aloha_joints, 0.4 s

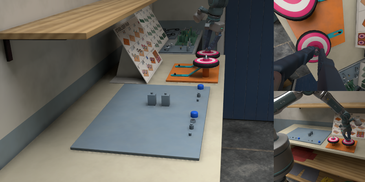R joints 74 59 77 8 30 66, 252 -686 121, 14 -21 -97, 53 -81 25, 15. Torso joints 320. Base. Camera 818 1022 536, -10 -93 -34, -99 13 -5
[1.283, 1.022, 1.347, 0.143, 0.527, 1.159, 0.16, 0.320, 0.000, 0.000, 0.000]

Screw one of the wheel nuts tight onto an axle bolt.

[1.217, 1.036, 1.313, -0.251, 0.591, 2.304, 0.00, 0.320, 0.000, 0.000, 0.000]
